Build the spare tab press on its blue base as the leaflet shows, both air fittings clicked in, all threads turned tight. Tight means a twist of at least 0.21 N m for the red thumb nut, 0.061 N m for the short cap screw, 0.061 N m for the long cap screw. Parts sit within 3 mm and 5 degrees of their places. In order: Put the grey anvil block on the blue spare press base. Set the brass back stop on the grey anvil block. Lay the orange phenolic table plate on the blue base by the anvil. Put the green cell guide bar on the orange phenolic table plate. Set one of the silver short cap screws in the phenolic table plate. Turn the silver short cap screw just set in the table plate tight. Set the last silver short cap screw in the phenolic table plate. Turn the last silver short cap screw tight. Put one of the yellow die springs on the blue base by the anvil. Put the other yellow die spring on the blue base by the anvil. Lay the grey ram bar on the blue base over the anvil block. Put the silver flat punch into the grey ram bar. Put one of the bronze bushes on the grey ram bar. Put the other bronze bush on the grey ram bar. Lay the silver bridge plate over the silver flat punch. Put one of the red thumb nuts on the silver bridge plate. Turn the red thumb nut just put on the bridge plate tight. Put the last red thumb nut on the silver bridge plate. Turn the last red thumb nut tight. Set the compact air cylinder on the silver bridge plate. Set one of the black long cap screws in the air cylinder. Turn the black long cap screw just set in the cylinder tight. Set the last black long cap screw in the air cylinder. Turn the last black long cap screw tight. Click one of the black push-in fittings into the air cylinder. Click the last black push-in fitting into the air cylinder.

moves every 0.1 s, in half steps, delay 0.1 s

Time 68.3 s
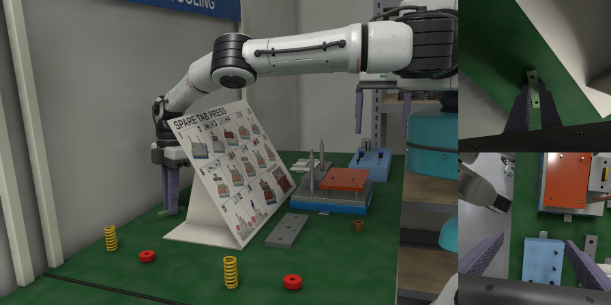C512 R605555531491599489410497543109e679479569 L457591495493600495557500418015e503498441

R520498546510454497500 L500488500
R522498546510454497500 L500472500
R522498546510456497500e516498496 L500452500
R522498546510456497500 L500434500
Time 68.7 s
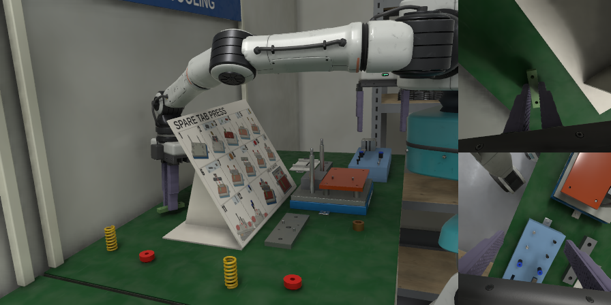C512 R609554541496600493401497510109e683481569 L457587495493600495557500418015e502496440

R519498544510458497500 L500424500
R519498542508460497500 L500420500
R514498533506470497500 L500420500e503458494
R509498521504482498500 L500420500
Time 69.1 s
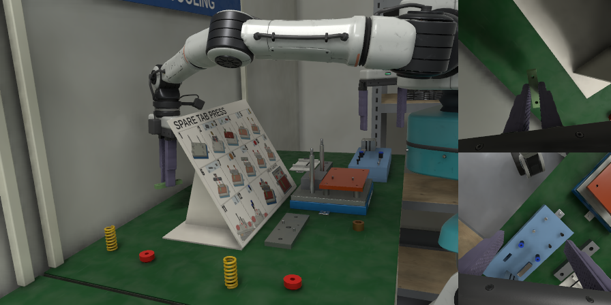C512 R613554551499600498402499479109e687482568 L457570495493600495557500418015e502489437

R503498510504492500500 L504418500
L510414499500502498500
R500500500500500500500 L522408499500506500500
L536402502500510500500e510446481
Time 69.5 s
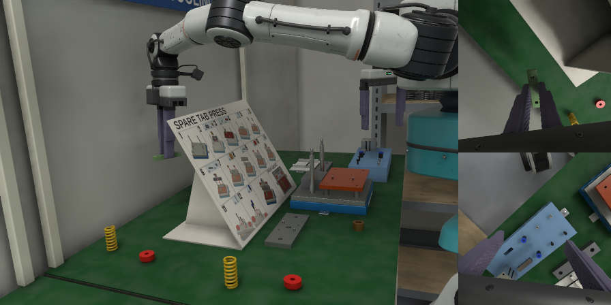C512 R614554553500600500404500473109e688482568 L458551495493600495556500417015e503480435

L546396500500512498500e514442482
L552394500500514498500
L562404499500516498500
L572422499498518498500
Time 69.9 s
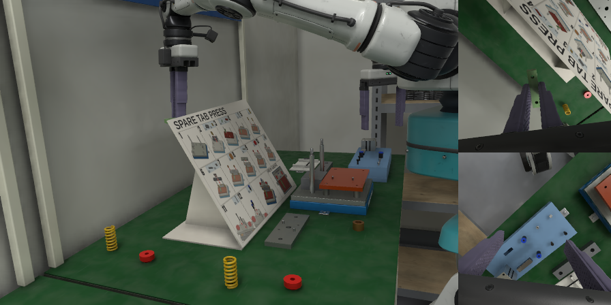C512 R614554553500600500404500473109e688482568 L469529495492600497548501412015e505468430

L589450499498524498500
L605476502500528498500e506476469
L615494500500530498500e506480469
L619508500500532498500e504488479
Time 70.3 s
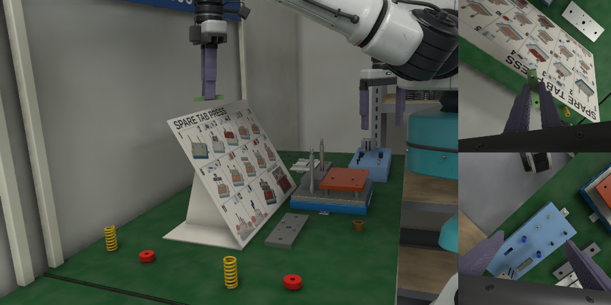C512 R614554553500600500404500473109e688482568 L489519495492600498531500405015e507461424

L617524500500532498500e501496490
L615536500500530496500e500500498
L613546501500530496500e501500508
L613552503500530498500
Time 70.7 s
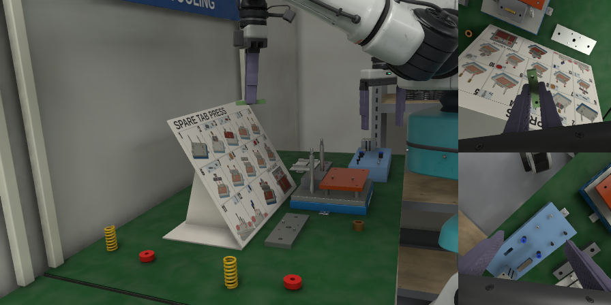C512 R614554553500600500404500473109e688482568 L515525495491600499507500400015e508459421

L611554503500528498500
L611556501500528498500
L613554501502530498500
L611554501502530498500e517496558
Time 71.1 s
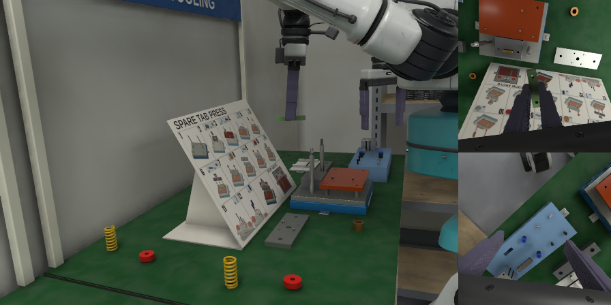C512 R614554553500600500404500473109e688482568 L539536495491600501485500401015e509459428

L605558502500528498500e522496568
L599566502500526498500e525506574
L579580503502520498500e521522572
L557592501502514498500e516532567
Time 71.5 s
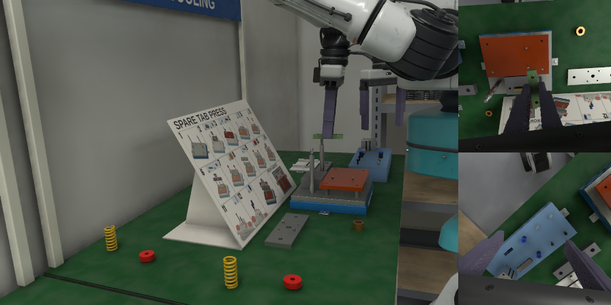C512 R614554553500600500404500473109e688482568 L561550496491600503465500406015e514459443

L536592500500510498500
L522582499500506498500
L512556501
L504532500
